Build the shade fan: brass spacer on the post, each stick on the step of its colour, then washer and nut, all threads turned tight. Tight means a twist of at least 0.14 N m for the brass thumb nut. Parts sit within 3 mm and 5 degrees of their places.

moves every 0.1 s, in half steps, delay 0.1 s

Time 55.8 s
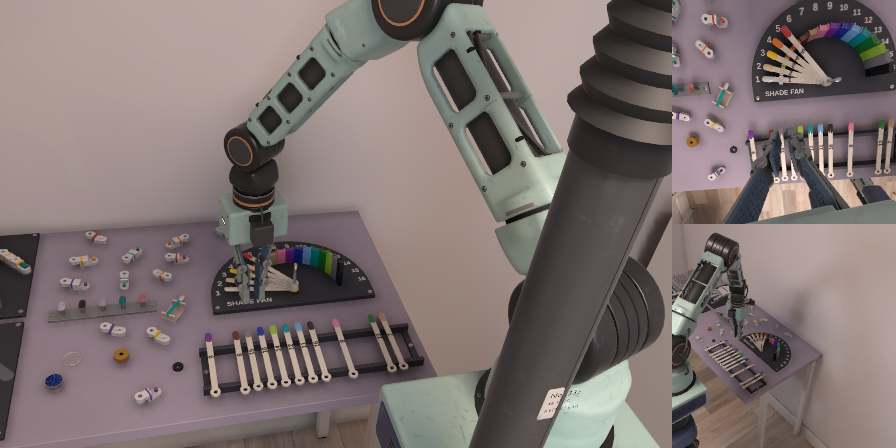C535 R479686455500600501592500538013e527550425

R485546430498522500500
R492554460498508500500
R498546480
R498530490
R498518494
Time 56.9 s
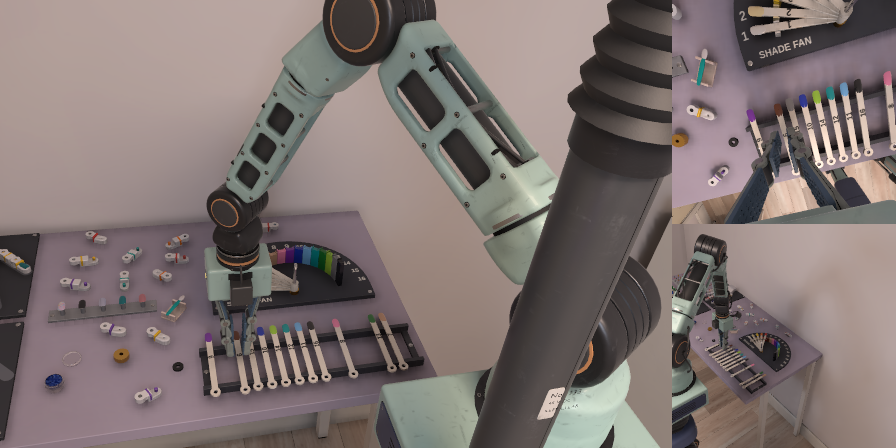C535 R476700441500600500597500525013e515555419

R506512482
R506506480
R506506478
R506506480
R502504488
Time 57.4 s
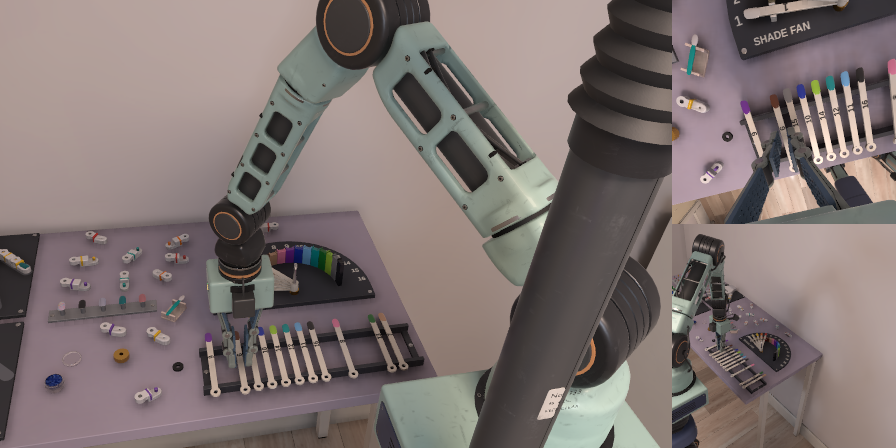C535 R477703435500600500597500525013e513555417

hold
hold
hold
R500500498500500500487
hold
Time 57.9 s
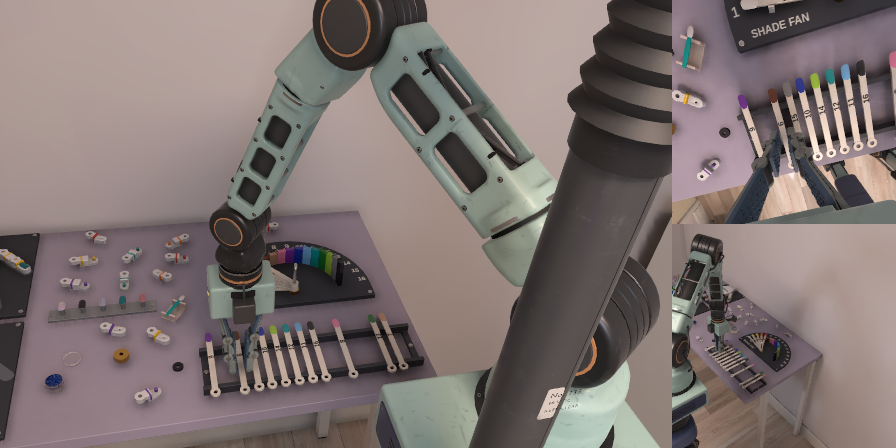C535 R478703434500600500597500525011e513555416

R500500500
hold
hold
hold
R500496500
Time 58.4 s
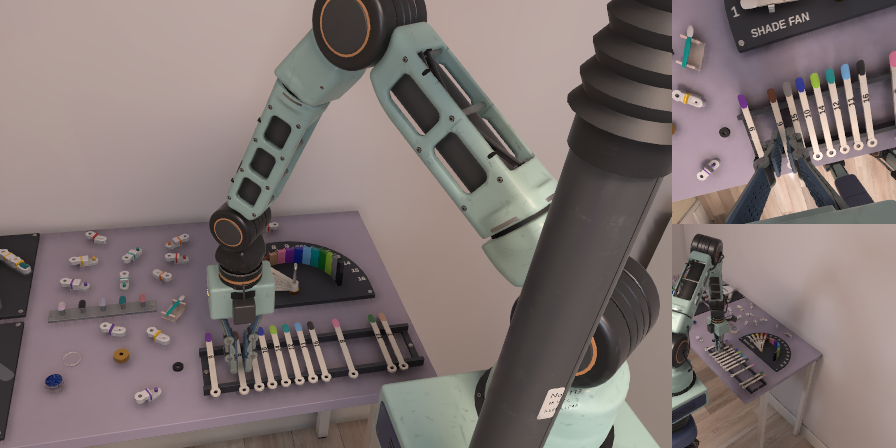C535 R478703434500600500597500525009e512555416

R500482500
R500462502
R502440514500496500500
R504426528500490500500
R508436548498486500500
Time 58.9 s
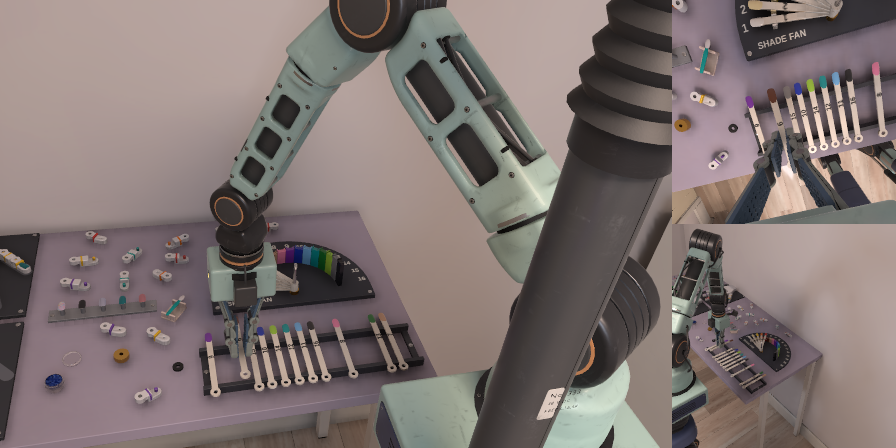C535 R478693436500600501596500527009e516549415

R511452568498482500500
R517472590500474500500
R519488606500468500500
R521498618500466500500e543540566
R521500624500466500500
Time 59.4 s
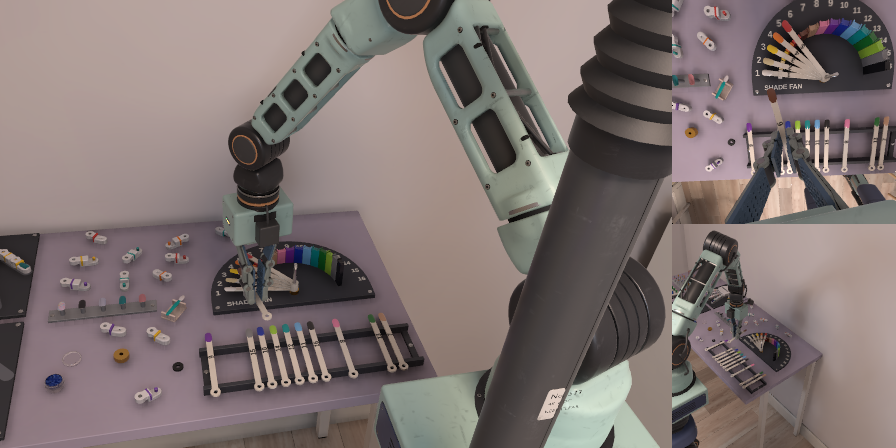C535 R482684462500600499586500551009e531550427

R523500622502468500500
R521502614502474502500
R515504590502486502500
R511504566502494500500
R506506540
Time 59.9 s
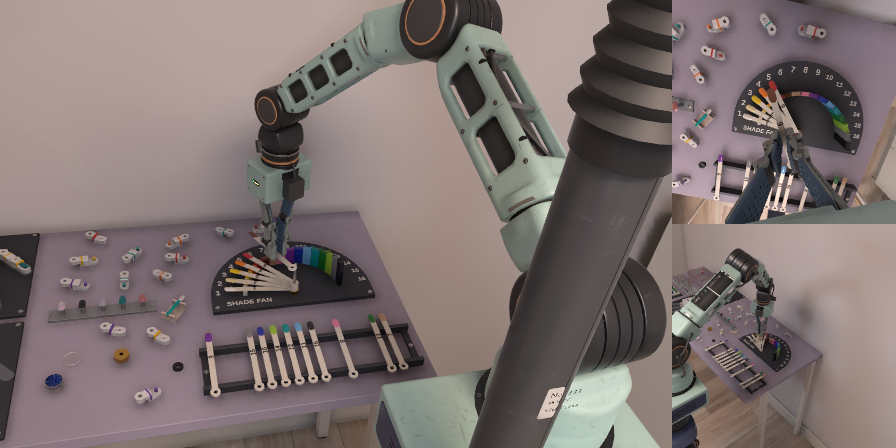C535 R487684488500600499575501567009e537561438

R504506526
R502506516
R500506508
R500504504
hold
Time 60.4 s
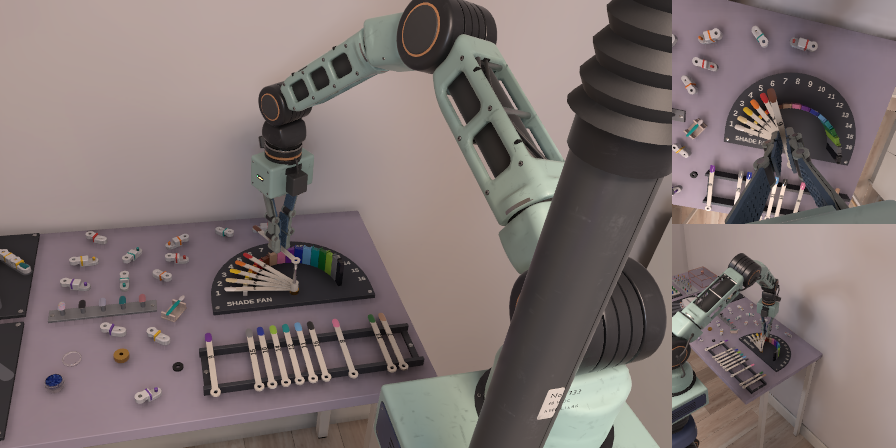C535 R488686494500600500574500567009e537566441

hold
R500502498
R500506500
R500512500
R500514500
hold
